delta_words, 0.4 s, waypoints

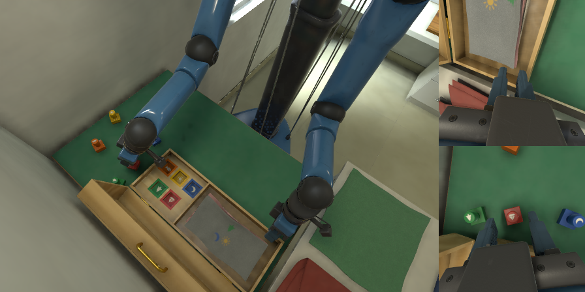R -257 705 324, -41 90 14, 31 0 95, 50. L 196 711 83, -23 93 -29, 59 37 72, 18. Base. Camera 804, 5 89 46, 100 -6 0

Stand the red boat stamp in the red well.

R left 9 down 51 away 2 tipaway 0 L right 0 B500500500
